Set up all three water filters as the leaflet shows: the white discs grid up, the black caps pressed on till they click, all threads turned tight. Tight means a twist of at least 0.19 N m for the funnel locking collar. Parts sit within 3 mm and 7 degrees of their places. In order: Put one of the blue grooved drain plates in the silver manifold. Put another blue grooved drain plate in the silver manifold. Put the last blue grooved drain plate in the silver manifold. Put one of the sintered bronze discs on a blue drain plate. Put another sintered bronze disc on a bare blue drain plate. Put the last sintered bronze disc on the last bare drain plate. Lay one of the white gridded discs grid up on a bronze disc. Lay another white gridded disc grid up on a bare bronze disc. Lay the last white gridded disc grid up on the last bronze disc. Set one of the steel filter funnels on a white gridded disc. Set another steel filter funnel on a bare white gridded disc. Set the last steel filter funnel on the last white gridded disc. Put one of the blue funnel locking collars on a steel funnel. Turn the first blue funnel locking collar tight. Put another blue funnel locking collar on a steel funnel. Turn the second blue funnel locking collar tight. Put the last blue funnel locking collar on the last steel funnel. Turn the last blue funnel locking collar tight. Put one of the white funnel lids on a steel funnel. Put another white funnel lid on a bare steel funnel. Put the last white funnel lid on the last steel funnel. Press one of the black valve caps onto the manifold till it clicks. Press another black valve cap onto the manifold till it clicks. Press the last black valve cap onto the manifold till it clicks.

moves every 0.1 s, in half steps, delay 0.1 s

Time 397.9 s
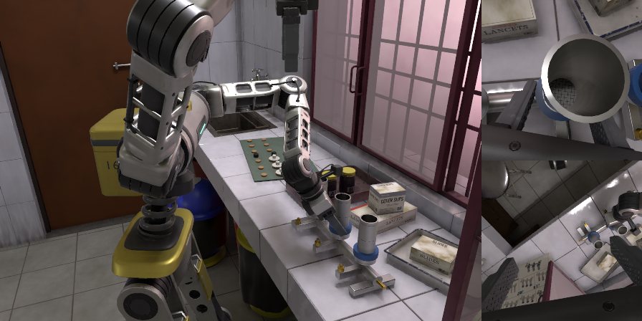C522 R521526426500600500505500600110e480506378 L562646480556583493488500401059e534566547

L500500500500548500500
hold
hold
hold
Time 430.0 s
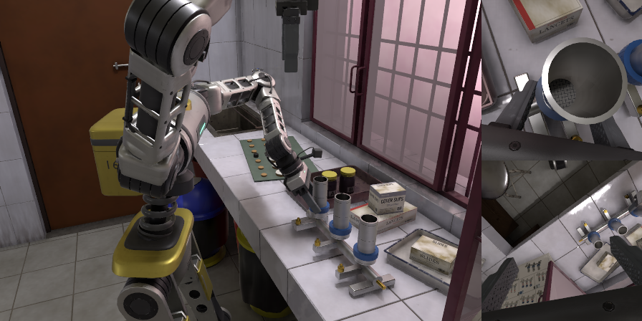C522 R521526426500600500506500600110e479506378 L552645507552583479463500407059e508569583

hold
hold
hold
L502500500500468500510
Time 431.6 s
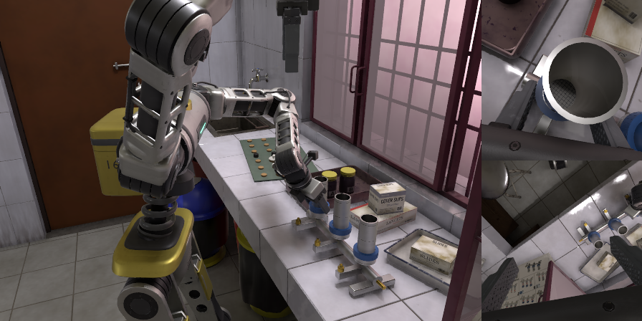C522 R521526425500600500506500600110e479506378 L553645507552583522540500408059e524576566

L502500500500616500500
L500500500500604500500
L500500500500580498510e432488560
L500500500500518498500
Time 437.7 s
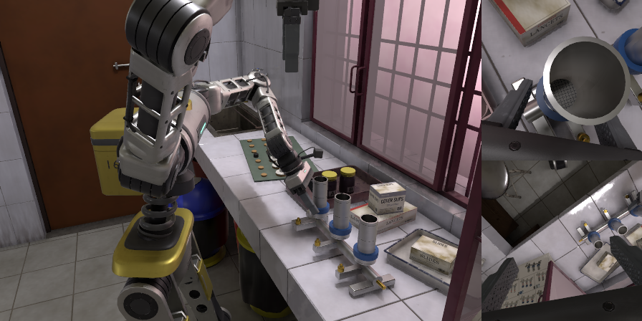C522 R521526426500600500506500600110e479506378 L553646507555583488480500402068e514575577

L500500500500382500500
L502498500502384498500
L498500498502396500500e546532410
L498500498500420500489e534502431
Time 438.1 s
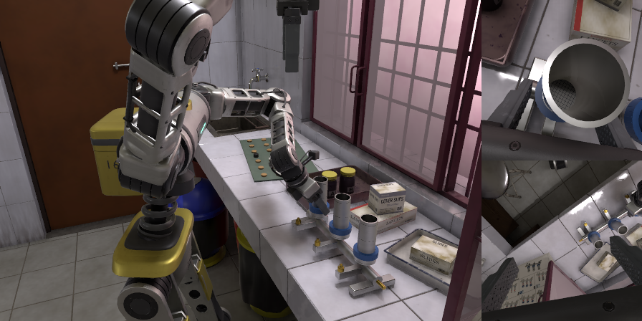C522 R521526425500600500506500600110e479506378 L553646507546583533559500419068e528584557

L500498500500482500500
L500500502500548500491
L502500502500592500500
L502500502500610500500e452454592
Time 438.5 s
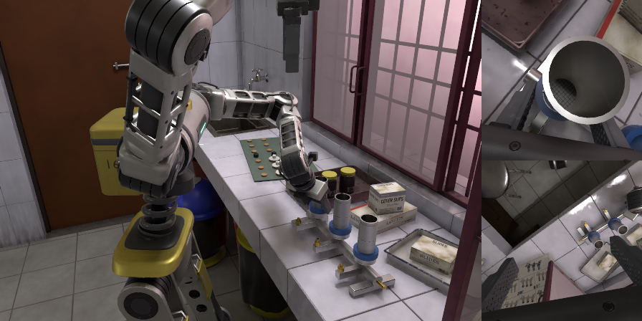C522 R521526425500600500506500600110e479505378 L553646507546583532558500418059e526579561

L502500502500618500500
L502500502500616500504e419456599
L502500500500604498500e416472585
L502500500500582498510
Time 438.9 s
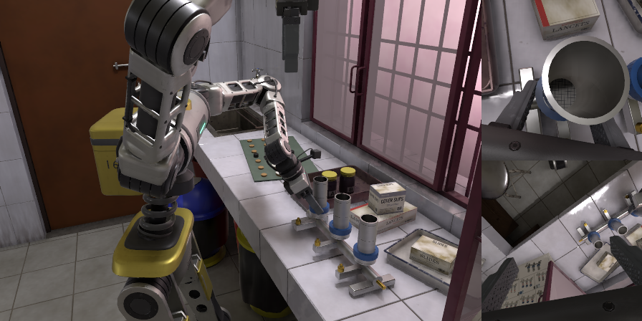C522 R521526426500600500506500600110e479506378 L552646507554583488479500402059e511570581

L502500500500518498500
L500498500500452500500
L498500498500408500500
L500500500500390500500e582544407
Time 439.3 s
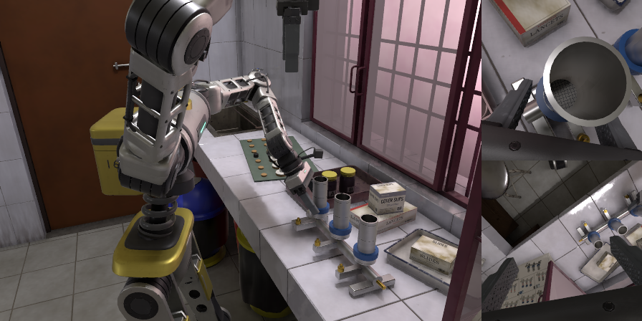C522 R521526426500600500506500600110e479506378 L553646507555583488480500402069e514575577

L502500500500384500500
L502498500502384500500
L498500498502396500500e544538410
L496500499502420500489e533508429
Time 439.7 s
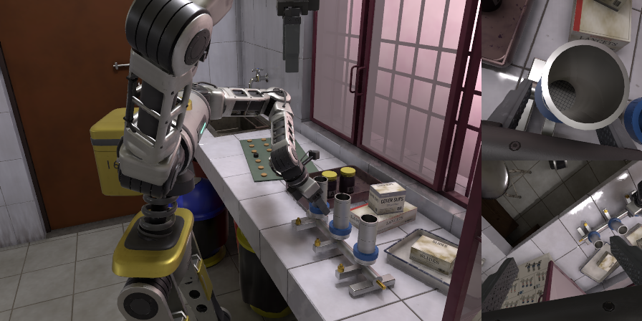C522 R521526425500600500506500600110e479506378 L553646507545583533559500419069e528584557

L498500500500482500500
L502500502500548500485e492468532
L502500502500592500500
L502500502500610498500
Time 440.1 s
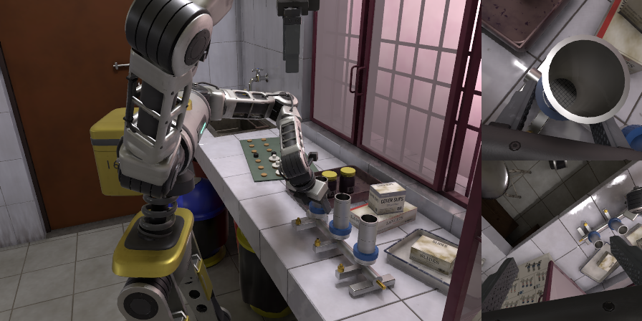C522 R521526425500600500506500600110e479506378 L552646507549583528549500413059e527578560

L502500502500618500493e430458605
L502500502500616500500
L502500500500604500500
L502500500500586498500
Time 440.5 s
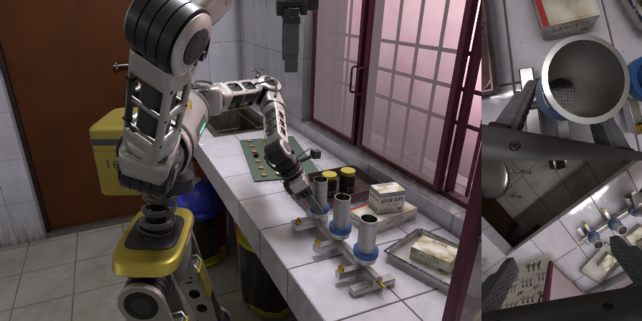C522 R521526426500600500506500600110e479506378 L552646507555583488478500402059e511570580

L502500500500552498500
L502500500500520498500
hold
hold
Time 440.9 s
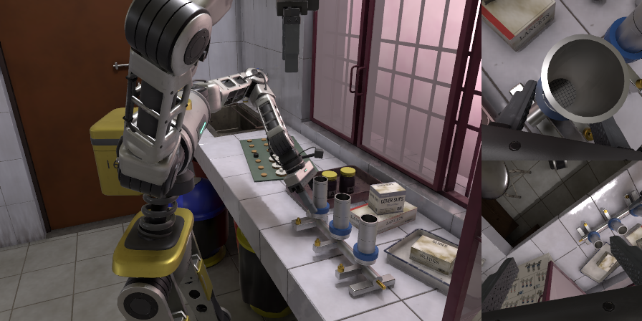C522 R521526426500600500506500600110e479506378 L552646507549583471449500414059e506568584

L502500500500466500510
L502500500500430500508
L502500500500404500500e569542434
L500500500500390500500
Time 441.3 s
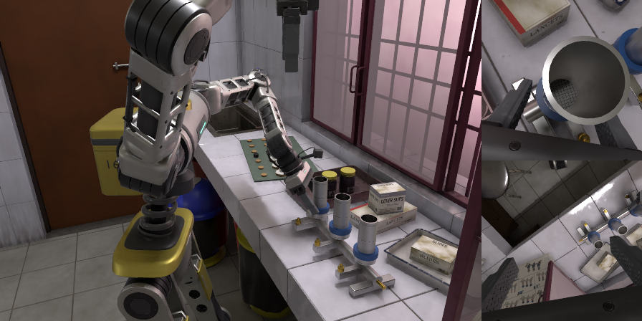C522 R521526426500600500506500600110e479506378 L553646507555583489480500402067e514574577

L500500498500384498500e578546396
L500500498500384500500
L500500500502396500500
L496500501502420500491e532510431
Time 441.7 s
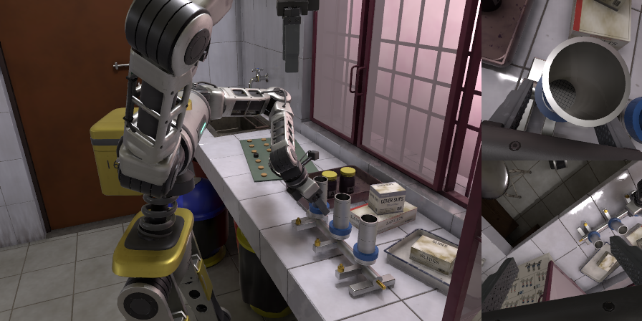C522 R521526425500600500506500600110e479506378 L553646507545583533559499419067e527584557

L498500500500484500500
L502498500500548500487e493466530
L502500502500592500500
L502500502500610500500
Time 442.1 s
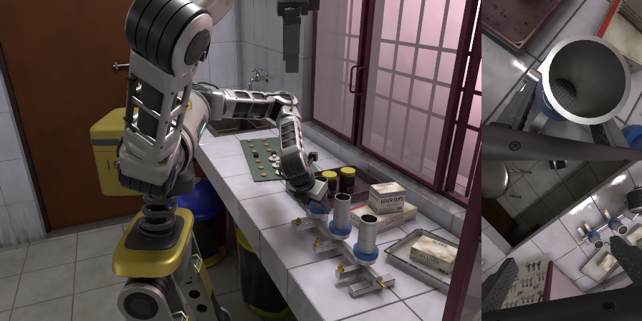C522 R521526425500600500506500600110e479506378 L553646507546583532557500418058e527578560

L502500502500616500494e432452604
L502500500500614500500
L500500500500604500500e416472585
L500500500500580498510e426500563
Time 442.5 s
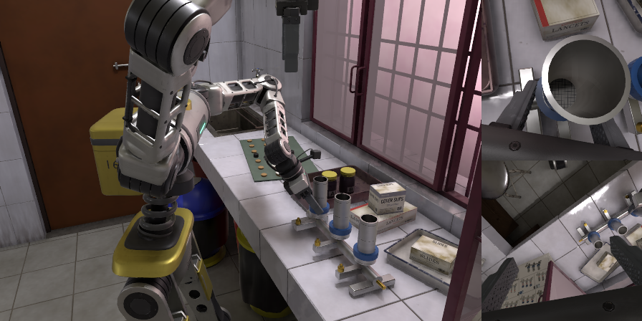C522 R521526426500600500506500600110e479506378 L553646507555583488478500402058e511570581

L500500500500516500503
L502500502500450500500
L502500498500408500506
L500500500500390500500e581548410
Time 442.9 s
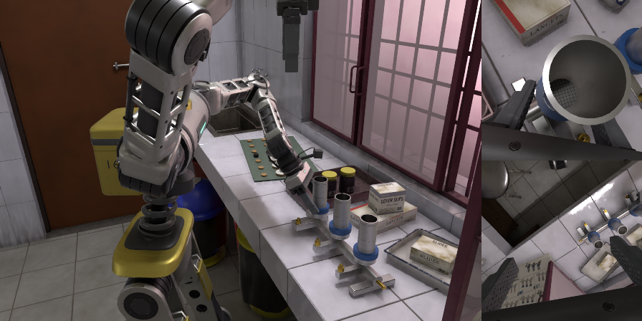C522 R521526426500600500506500600110e479506378 L553646507555583489480500402061e513576578

L500500500500382500500
L500500500502384500500e566540394
L498500498502396500500e553518403
L498498498502420500491e536500430
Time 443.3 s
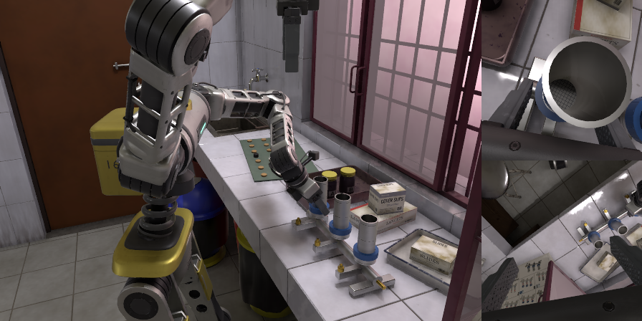C522 R521526426500600500506500600110e479506378 L553646507545583533559500419067e527584557

L500498500500482500500
L502500502500548500493e490472534
L502500502500592498500
L502500502500610498493
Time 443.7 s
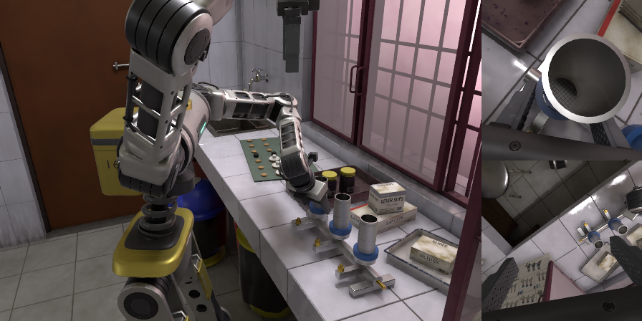C522 R521526425500600500506500600110e479505378 L552646507546583533558500418059e526579560

L502500502500616500504e433452606
L502500502500616500490
L502500500500606500500
L502500500500588498500e432478560
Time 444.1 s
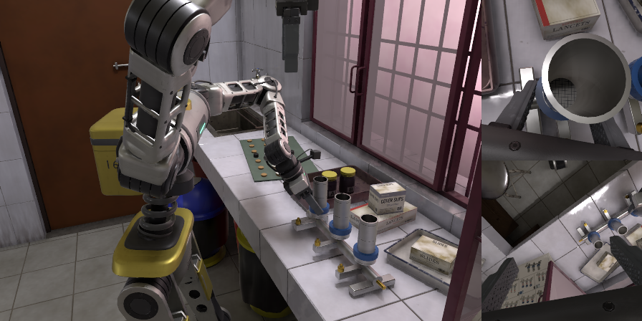C522 R521526426500600500506500600110e479506378 L552646507553583483470500405058e511571581

L502500500500556498500
L502500500500528498500e477502517
L502500500500514500500
L502500500500512500500e489510506
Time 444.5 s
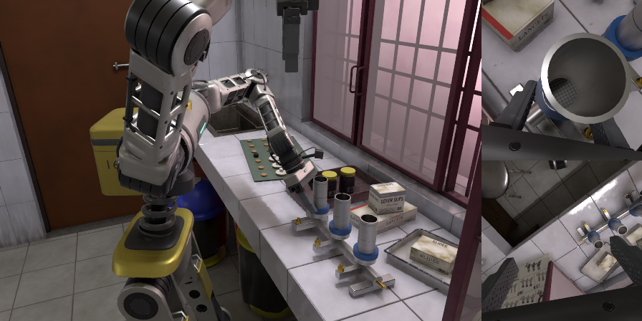C522 R521526426500600500506500600110e479505378 L552646507548583470447500416058e505570585

hold
hold
hold
L502500500500508498500
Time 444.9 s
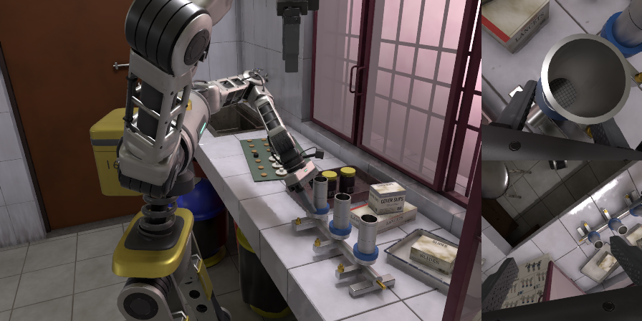C522 R521526426500600500506500600110e479506378 L552646507546583468444500417058e504571586

L502500500500514498500
hold
hold
hold
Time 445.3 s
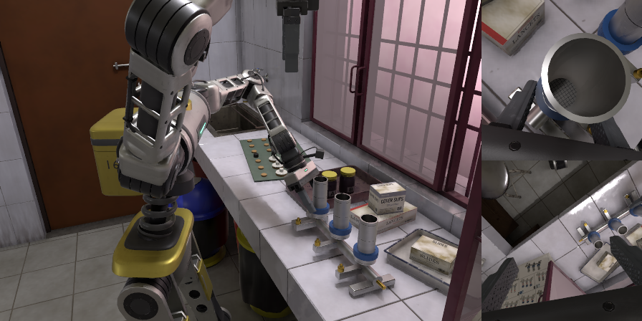C522 R521526426500600500506500600110e479506378 L552646507545583466440500420058e503570586

L502500498500466500510e508536490
Re506502497 L502500498500426500500
L502502500500402500500
L502498500500392498500
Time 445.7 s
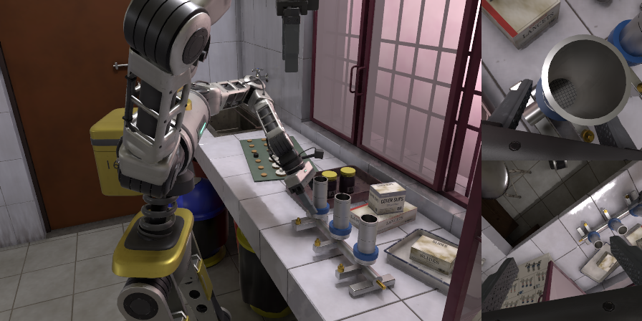C522 R521526426500600500505500600110e480506378 L553646507553583483470500405068e510578581

L500500500500384498500
L498500500500382500500e571552393
L498500498502390502500e567516394
L498498498502402500500e558480410
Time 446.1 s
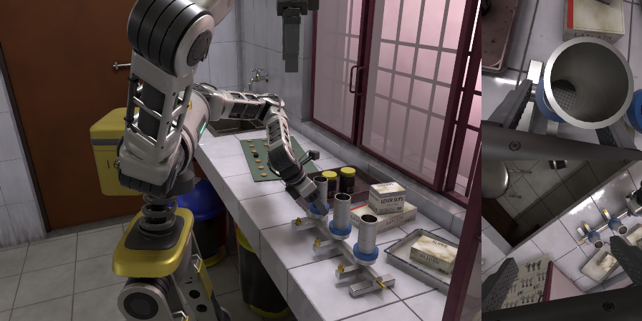C522 R521526426500600500506500600110e480506378 L553646507545583533559500419068e525587560

L500498498502448498489e533472451
L500500500500518500500
L500502500498574500493
L502502502500604500500e461458585
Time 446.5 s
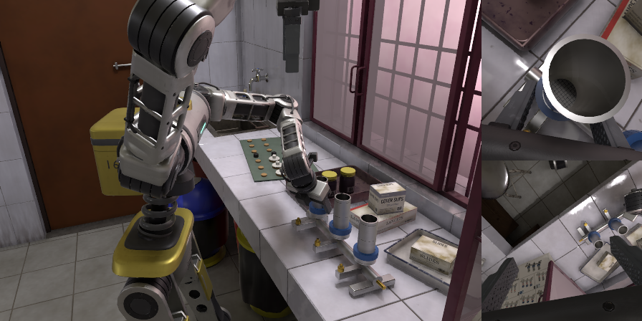C522 R521526425500600500506500600110e480506378 L553646507543583537565500424059e527582559

L500502500500616500500
L502502500502622502500
L496500499500618502490e415454597
L498500498498604500500e417470579
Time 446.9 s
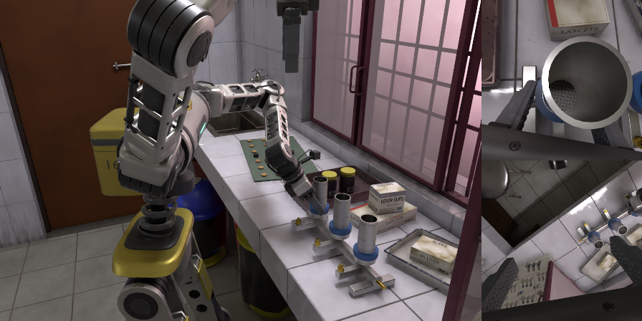C522 R521526426500600500506500600110e480506377 L553646507555583490482500402059e514572578

L494498501500580498500
L498498500500546498500
L498498500502526500500
L500498500502518498500
